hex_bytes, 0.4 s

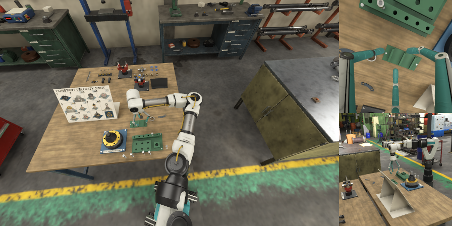R -224 884 514, -1 100 0, -100 -1 3, 63, tips 0 -38 200, 33 19 199, -33 19 199. Base. Head -76 56. Camera 987, 0 83 55, 100 0 0

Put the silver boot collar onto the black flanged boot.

56A5AFA2E80D80A800A3F800800800800800800800800800800800800800800
